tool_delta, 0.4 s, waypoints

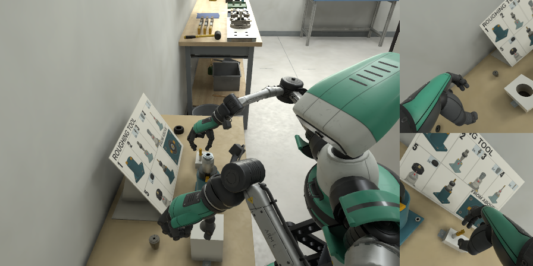R -7 698 936, -8 100 1, -99 -8 10, 32, tips 15 23 125, 24 70 126, 6 70 125, -10 40 66, -22 39 59. L -30 536 412, 0 100 -1, 98 0 -20, 61, tips 15 -9 124, 24 -84 125, 7 -85 125, -10 -40 66, -21 -39 59. Base. Camera 1652, -1 56 83, 100 2 0

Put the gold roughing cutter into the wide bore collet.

R500498527500500500485t500507500i500490500m500492500r500501499l500500500 L500500500500500500499t500500500i500500500r500500500l501500500 B500500500
